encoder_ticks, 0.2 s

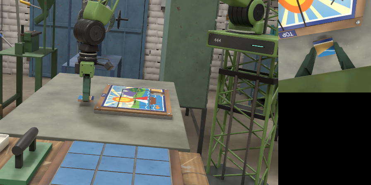R joints 11 62 93 0 26 -145, 914 -169 15, 0 0 -100, 72 70 0, 54. Torso joints 816. Base. Camera 1869 878 391, -75 -62 -24, -65 75 8
2175,2749,3102,2047,2341,393,54,816,0,0,2048

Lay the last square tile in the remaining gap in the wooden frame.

2173,2723,3143,2047,2326,398,43,816,0,0,2048
